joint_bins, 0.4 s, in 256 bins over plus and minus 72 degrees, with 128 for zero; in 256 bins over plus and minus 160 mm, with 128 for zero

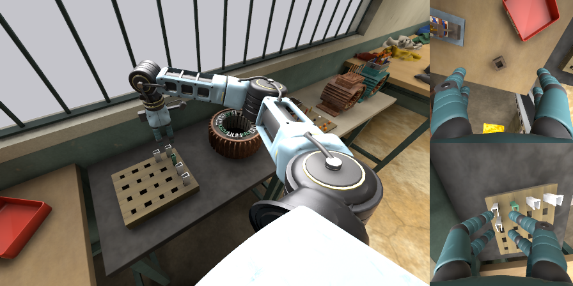R joints 77 50 -72 87 -100 98 62, 527 -280 155, -1 -2 -100, -89 45 0, 23, tips 18 -20 131, 19 20 131, -19 19 131, -19 -20 131. L joints 119 52 -108 87 -73 97 -57, 511 295 287, 0 0 -100, 0 -100 0, 112, tips 19 66 131, 19 -66 131, -19 -66 131, -19 66 131. Torso joints 652. Base. Head -49 46. Camera 107 -60 592, 45 -52 -72, -75 -66 0

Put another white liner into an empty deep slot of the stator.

126 115 125 117 124 122 118 53 128 128 128 128 128 128 128 128 128 128 128 128 128 128 128 128 128 128 128 255 128 128 128 128 128 128 128 128 128 128 128 128 128 128 128 128 128 128
